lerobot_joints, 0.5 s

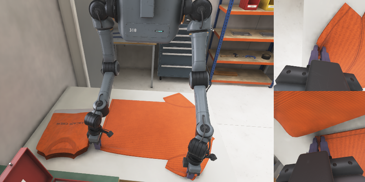R joints -3 -4 0 79 18 -75 70, 395 -236 15, 0 0 -100, -100 -3 0, 11. L joints 17 7 -4 55 -24 -70 -63, 497 268 15, 1 0 -100, -100 -3 -1, 12. Torso joints 616. Base. Camera 1007 78 869, -80 -12 -58, -14 99 0
{"right_j1.pos": -2.9, "right_j2.pos": -4.4, "right_j3.pos": -0.3, "right_j4.pos": 79.1, "right_j5.pos": 18.5, "right_j6.pos": -75.3, "right_j7.pos": 70.2, "right_grip.pos": 12, "left_j1.pos": 16.8, "left_j2.pos": 7.5, "left_j3.pos": -3.8, "left_j4.pos": 55.4, "left_j5.pos": -24.5, "left_j6.pos": -69.5, "left_j7.pos": -63.4, "left_grip.pos": 12, "t1.pos": 616.3, "forward.pos": 0.0, "left.pos": 0.0, "turn_left.pos": 0.0}

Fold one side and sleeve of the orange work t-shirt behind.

{"right_j1.pos": -4.3, "right_j2.pos": -4.6, "right_j3.pos": -0.2, "right_j4.pos": 80.1, "right_j5.pos": 18.5, "right_j6.pos": -74.8, "right_j7.pos": 70.0, "right_grip.pos": 4, "left_j1.pos": 15.6, "left_j2.pos": 7.6, "left_j3.pos": -4.0, "left_j4.pos": 56.7, "left_j5.pos": -24.6, "left_j6.pos": -70.0, "left_j7.pos": -62.9, "left_grip.pos": 4, "t1.pos": 616.0, "forward.pos": 0.1, "left.pos": -0.1, "turn_left.pos": 0.0}
